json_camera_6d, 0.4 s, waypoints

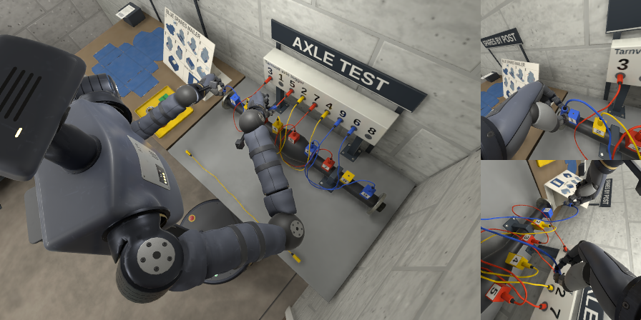R 109 -184 891, 72 -9 69, -55 -67 49, 1, tips 15 36 124, 16 59 125, 7 45 62, -10 43 56, -22 42 51. L -71 -289 1016, 55 18 82, 5 97 -24, 3, tips 14 -34 124, 16 -59 125, 7 -45 62, -10 -43 56, -22 -42 51. Base. Camera 1027, -14 -40 -91
{"right": {"position": [0.109, -0.184, 0.891], "rotation": [-0.421, 0.733, 0.534, -0.549, -0.675, 0.494], "gripper": 0.001, "thumb": [0.015, 0.036, 0.124], "index": [0.016, 0.059, 0.125], "middle": [0.007, 0.045, 0.062], "ring": [-0.010, 0.043, 0.056], "little": [-0.022, 0.042, 0.051]}, "left": {"position": [-0.071, -0.289, 1.016], "rotation": [0.833, -0.175, -0.525, 0.050, 0.969, -0.244], "gripper": 0.003, "thumb": [0.014, -0.034, 0.124], "index": [0.016, -0.059, 0.125], "middle": [0.007, -0.045, 0.062], "ring": [-0.010, -0.043, 0.056], "little": [-0.022, -0.042, 0.051]}, "base": [0.000, 0.000, 0.000]}

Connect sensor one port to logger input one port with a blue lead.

{"right": {"position": [0.106, -0.268, 0.938], "rotation": [-0.348, 0.772, 0.532, -0.723, -0.582, 0.371], "gripper": 0.000, "thumb": [0.017, 0.052, 0.117], "index": [0.019, 0.041, 0.118], "middle": [0.007, 0.045, 0.063], "ring": [-0.011, 0.043, 0.056], "little": [-0.021, 0.042, 0.051]}, "left": {"position": [-0.045, -0.318, 1.043], "rotation": [0.693, -0.357, -0.627, 0.172, 0.926, -0.336], "gripper": 0.000, "thumb": [0.015, -0.042, 0.122], "index": [0.017, -0.052, 0.123], "middle": [0.007, -0.045, 0.063], "ring": [-0.010, -0.042, 0.056], "little": [-0.021, -0.041, 0.052]}, "base": [0.000, 0.000, 0.000]}
